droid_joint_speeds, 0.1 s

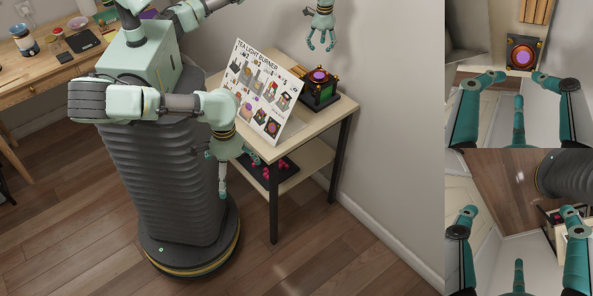R joints -17 137 15 116 -72 77 99, 389 -347 391, 0 0 -100, 0 100 0, 142, tips 0 -82 147, 71 41 147, -71 41 147. L joints 102 43 -103 61 -116 109 65, 602 398 296, 0 1 -100, 11 99 1, 50, tips 0 33 146, 29 -17 146, -29 -16 146. Torso joints 448. Base. Camera 599 -975 1235, -22 63 -75, 97 22 -10

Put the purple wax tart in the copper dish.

[0.00, 0.00, 0.00, 0.00, 0.00, 0.00, 0.00, 0.00, 0.000, 0.000, 0.000, 0.000, 0.000, 0.000, 0.000, 0.000, 0.000, 0.00, 0.00, 0.02, -0.06, 0.05, 0.03, -0.08, 0.65, 0.000, 0.000, 0.000, 0.000, 0.000, 0.000, 0.000, 0.000, 0.000, 0.000, 0.000, 0.000, 0.00]
